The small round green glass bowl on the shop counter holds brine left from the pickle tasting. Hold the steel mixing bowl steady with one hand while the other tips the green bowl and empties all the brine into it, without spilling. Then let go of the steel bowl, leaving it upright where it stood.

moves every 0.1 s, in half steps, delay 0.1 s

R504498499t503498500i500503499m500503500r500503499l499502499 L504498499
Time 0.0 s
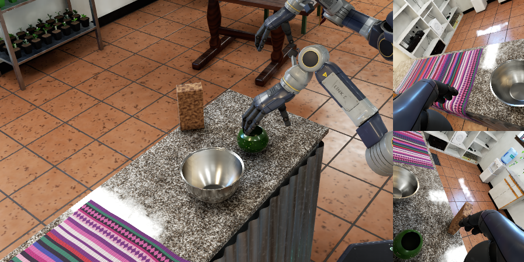C537 R560707641500600500400500492096t515488623i521606624m504606625r487607622l472604602e628701692 L539708526500600500600500508096t515512623i521394624m504394625r487393622l472396602e608698477

Rt501488496i501505498m500513497r498512495l497504498
Rt501483492i502505498r498512495l497503498
Rt500484492i502505498m500513496r498512495l497503498
Ri501505498m500512495r499512494l498504498
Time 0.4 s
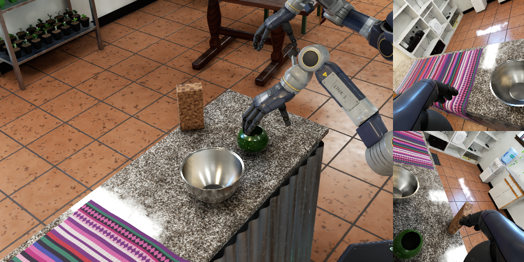C537 R560707641500600500400500493096t517476618i522609623m504618623r486618617l469606601e628701692 L539708526500600500600500508096t515512623i521394624m504394625r487393622l472396602e608698477

Ri500505498m500510496r499511493
Ri500505498m500508497r499510493l499504497
Ri500505497m500505498l498505496
Ri501505497m500505498l498505495
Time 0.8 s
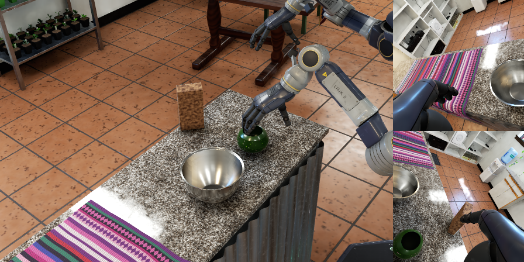C537 R560707641500600500400500492096t517469614i523615620m504631618r484631609l467611598e628701692 L539708526500600500600500508096t515512623i521394624m504394625r487393622l472396602e608698477

Ri501507496m500504498l499505496
Ri501509494m500504498r500501500l499505496
Ri501508494
Ri501508495
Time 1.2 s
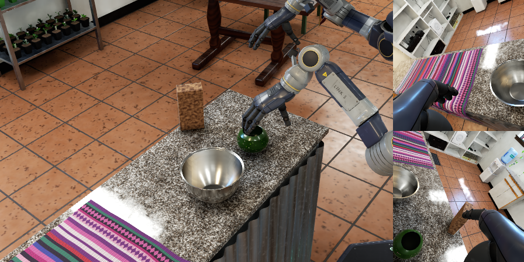C537 R560707641500600500400500492096t517469614i524624615m504636616r484634608l465618592e628701692 L539708526500600500600500508096t515512623i521394624m504394625r487393622l472396602e608698477

Ri500507494l499501499
Ri500505496
hold
R505498496i500501500
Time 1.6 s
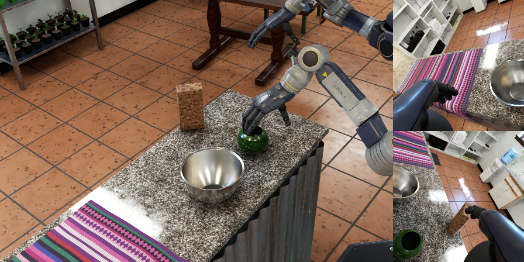C537 R560707641500600500400500492096t517469614i524632608m504636615r484634608l465619591e628701692 L539708526500600500600500508096t515512623i521394624m504394625r487393622l472396602e608698477

hold
hold
L502500499
Ri500501499
R501502502498500501500i500502498l500501499 L500502500500502500500t500495501i500504501m500505500r500505500l500503502
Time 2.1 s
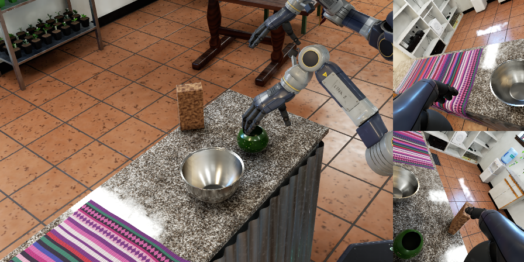C537 R560707641500600500400500492096t517469614i524633608m504636615r484634608l464619591e628701692 L539708526500600500600500508096t515512623i521394624m504394625r487393622l472396602e608698477

R497520509490500501500 L496514501501510502500t500489501i500512501m500512500r500512500l500509505
R493540519480502504500 L489530505504518505500t500488501i500513501m500512500r500512500
R487560527472502504500 L481544508504524507500t500487500i500511500m500512500r500512500l501509504
R484570532468502505500 L476554511504528507500t500488500i500511500m500512500r500512500l501510503
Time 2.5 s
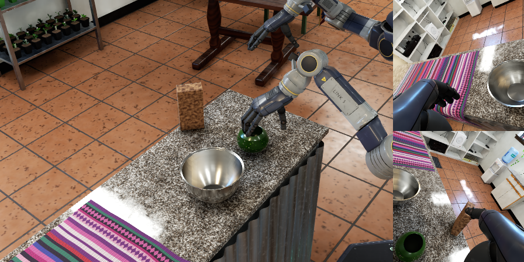C537 R559711643499600492400499493096t517469614i524632609m504636615r484634608l464620590e630708693 L537712527499600501600501501082t515502624i521406626m504404625r488404622l472403606e609701476

R483576532466502506500e543600491 L476558511504532507500t500488500i500511500m500512500r500512500l500510502
R484576530466502504500e544592485 L476558511504532507500t500494500i500511500m500512500r500511500l500507501
R483576528466502504500e539590476 L476558509505532509500t500496500i500504500m500505500r500505500l500505500
R483578526466502506500e534586467 L476558509505532509500t500497500i500504500m500504500r500504500l500505500
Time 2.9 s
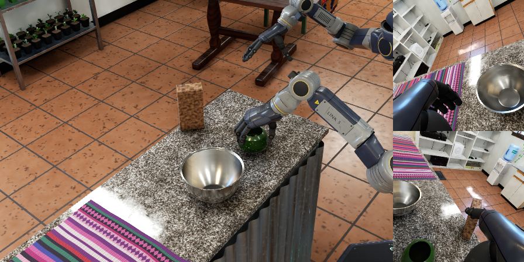C537 R555728649496595468400494495096t517469614i524632609m504636615r484634608l464620590e640729692 L531724530495600504597506478055t515489624i521419626m504419625r488418622l472415609e610712475

R484580524466502506500e530580462 L478558509505532509500t500497500
R483580522466502504500e525572459 L478560511504532507500t500501500i500501500m500501500
R483580520466502504500e517564457 L478560511504532507500t500496500i500503500m500502500
R482580516466504506500e512556457 L476558511505532509500t500497500i500501500m500501500
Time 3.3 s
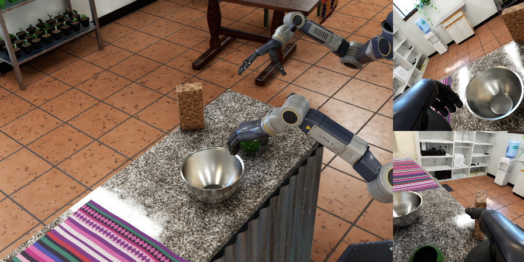C537 R550745653492583444401490498096t517469614i524632609m504636615r484634608l464620590e646747684 L525737533491599509589513455049t515486624i521422626m504422625r488422622l472420609e612722476

R483582511466504506500e508548456 L478558511505532509500t500495500i500502500m500501500
R483582507466502504500 L480560510503532510500t500499500i500499500m500499500
R485582500466502504500 L480560510503532510500
R485582492466502506500 L481560512504532507500
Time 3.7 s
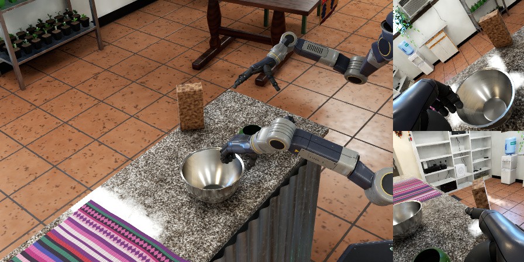C537 R546762656489565425401487503096t517469614i524633609m504636615r484634608l464620590e648758674 L520750536488598515574519436044t515483624i521424626m504423625r488422622l472420609e611730481

R486576481468502505500 L483558511504532507500
R489568472470502505500 L486554510502530508500
R493550471476502503500 L493540506502522506500
R499530475484502501500 L499526502501514504500
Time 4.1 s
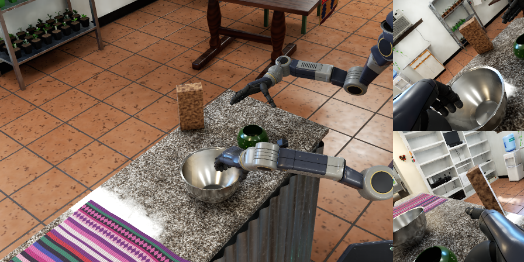C537 R542778652486544411402484508096t517469614i524633608m504636615r484634608l464620590e646764665 L515763539487597521556524421046t515483624i521423626m504422625r488422622l472420609e608733489

R502510487 L502512501
R502502493498500501500 L504502501501502502500
hold
R502498499 L501498498
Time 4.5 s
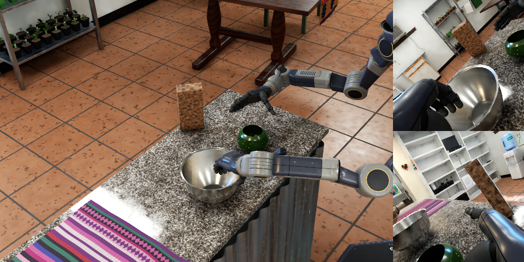C537 R541782648485537408402484510096t517469614i524633608m504636615r484634608l464620590e645766662 L515767539487597522550526417046t515483624i521423626m504422625r488422622l472420609e607733491

hold
hold
hold
hold
L506496498
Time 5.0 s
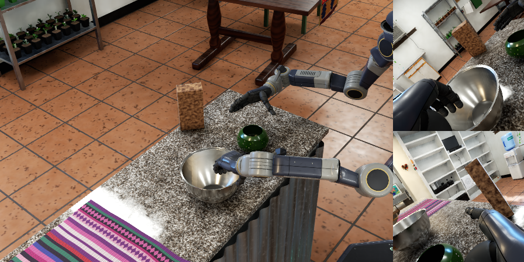C537 R541782648485537408402484510096t517469614i524633608m504636615r484634608l464620590e645766662 L514767539487597522550526417046t515483624i521423626m504422625r488422622l472420609e607733491

L508496498
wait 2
Ri501502498
hold
R502504493 L502502499t500495500i500506500m500505500r500505500l500505500
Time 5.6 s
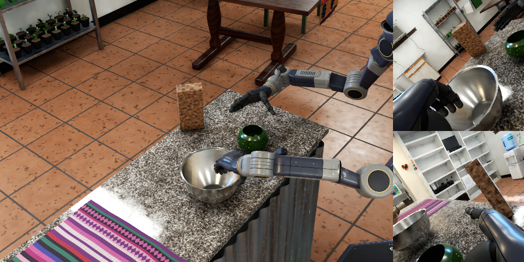C537 R541782648485537408402484510096t517469614i525633608m504636615r484634608l464620590e645766662 L515767539487597522550526417046t515483624i521423626m504422625r488422622l472420609e608734491

R501516481i500502498 L500510500
R500530465e502508487 L497524503t500495500m500505500r500505500l500505500
R497542449e503512480 L496538507t500498500m500501500r500503500l500504500
R497546440e500514473 L495546510t500494499i500504499m500502499r500502500
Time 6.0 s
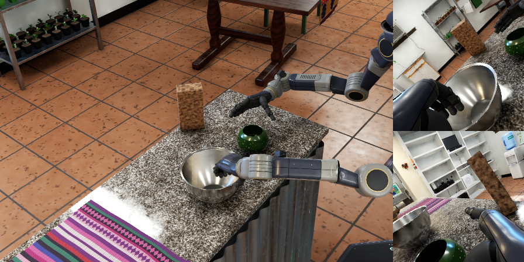C537 R541787643485537408402484510096t517469614i525633609m504636615r484634608l464620590e646767660 L514770540487597522550526417035t515478625i521429626m504428625r488427622l472425609e607734492

R498542436e500512471 L497544509t500499500i500502500m500501500l500501500
R497532442e501510475 L498538507t500495499i500503499m500502500
R497522449e500510479 L500532506t500501500i500498500
R499512461e500506485 L499524504
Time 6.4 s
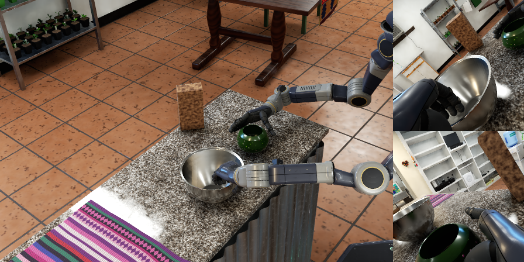C537 R540796630485537408402484510096t517469614i525632609m504636615r484634608l464620590e646770655 L513780542487597522550526417029t516474624i521432625m504429625r488429622l472427609e606736496

R500506473 L501516504
R501502483 L502508501
hold
hold
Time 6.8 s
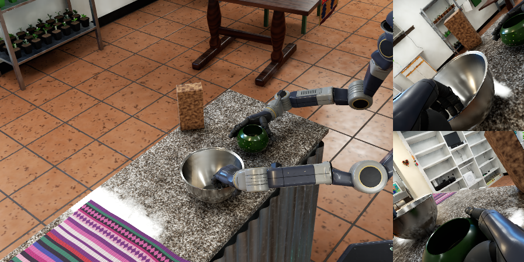C537 R539797625485537408402484510096t517469614i525632609m504636615r484634608l464620590e646771652 L512783542487597522550526417031t515476624i521430625m504430625r488429622l472427609e606736499

hold
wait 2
R501498502
hold
hold
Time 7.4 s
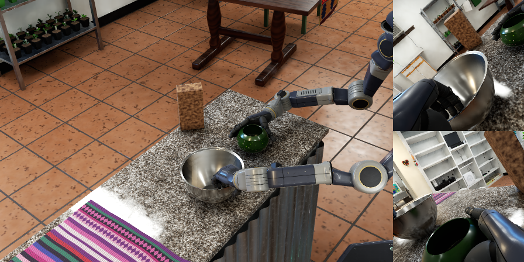C537 R539797625485537408402484510096t517469614i525633608m504636615r484634608l464620590e646771652 L512783542487597522550526417031t515476624i521430625m504430625r488429622l472427609e606736499

hold
Lt499496501i501503501m499503501
Lt500493500i501506499m500506498
Lt500492500i501507499m500506498
Lt501491499i500506499m500506498
Lt501491499i500506498m500506497
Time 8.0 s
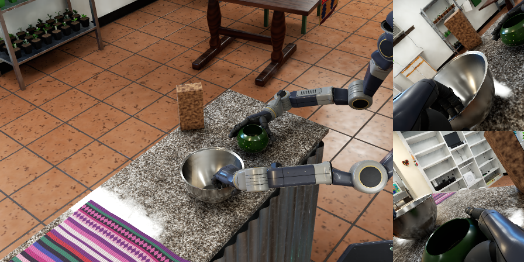C537 R539797625485537408402484510096t517469614i525633608m504636615r484634608l464620590e646771652 L512783542487597522550526417020t515470624i522435625m504435624r488429622l472427609e606736499

Lt501491499i500506498m500506498
Lt501491498i500506498m500505498
Lt501489497m500505498
Lt501488496i499504499m500505498
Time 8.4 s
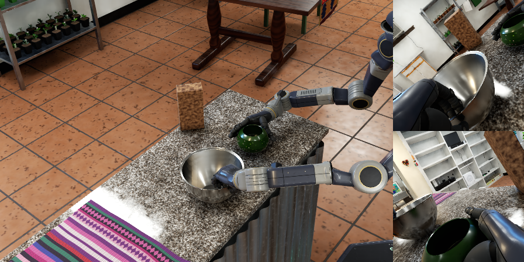C537 R539797625485537408402484510096t517469614i525633608m504636615r484634608l464620590e646771652 L512783542487597522550526417005t516461624i522441623m504442621r488429622l472427609e606736499

Lt500488496m501505498
hold
Lt499488496
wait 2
L502498501
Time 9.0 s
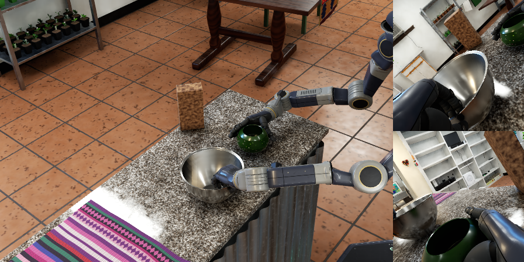C537 R539797625485537408402484510096t517469614i525633608m504636615r484634608l464620590e646771652 L512783542487597522550526417004t516460624i521441623m505442621r488429622l472427609e606736499

Ri500502498 L503500503
L503500503
hold
hold
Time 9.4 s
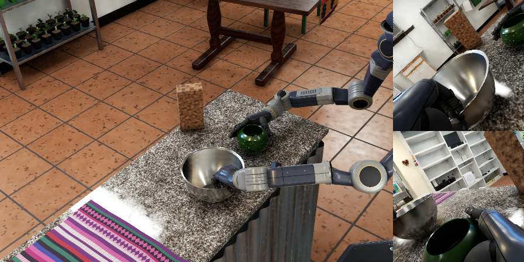C537 R539797625485537408402484510096t517469614i525633608m504636615r484634608l464620590e646771652 L512783543487597522550526417004t515460624i521441623m505442622r488429622l472427609e606736499

Ri500502498l500499501
hold
Rl501499501
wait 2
Rt501505503i498490508m500488507r502489507l503495505
Rt500515508l503497503
Rt499514507i499489507m500488506r501489507l501494505
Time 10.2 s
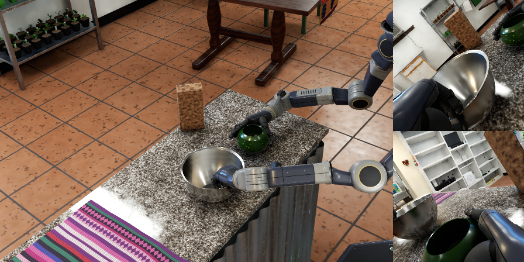C537 R539797625485537408402484510096t517471616i523626613m504630619r485628612l467616594e646771652 L512783543487597522550526417004t515460624i521441623m505442622r488429622l472427609e606736499

Rt502500500i500489506m499487505r500488506l497490507
Rt503507504i500489507m500487505r500488506l497490507
Rt500518507m500487504r500488505l499490506
Rt491518506m500487503r500487504l502490505
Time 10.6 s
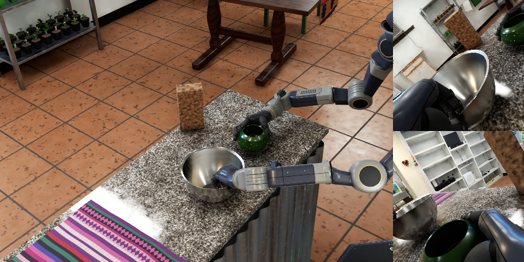C537 R539797626485537408402484510096t520475618i524618618m503614626r486613620l465605601e646771652 L512783543487597522550526417004t515460624i521441623m505442622r488429622l472427609e606736499

Rt486515504m500487503r500487504l503490505
Ri500494503m500487503r501487503l503490504
Ri500493503m500487502r502487503l503490503 L502498499
Rt492513504i500493503m500489502l503490503
